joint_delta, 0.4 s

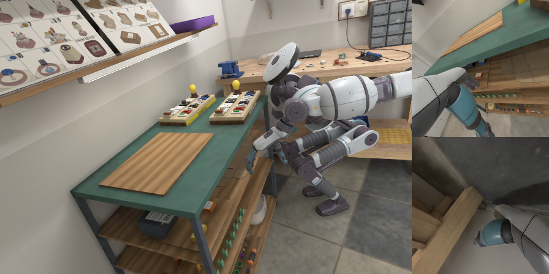R joints 51 16 -7 55 -69 -91 -58, 550 -617 144, -8 -81 58, -5 -58 -81, 105, tips 30 58 150, 38 177 119, 5 189 127. L joints 96 128 -40 132 108 -48 16, 533 505 781, 1 0 -100, -100 4 -1, 119, tips 22 14 152, 30 -130 154, 6 -130 154. Torso joints 24. Base. Camera 773 1356 1385, -2 -90 -44, -97 12 -20

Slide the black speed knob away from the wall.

R465504480547491519494503t500500500i500500500m499506492 L499500501500500500501500
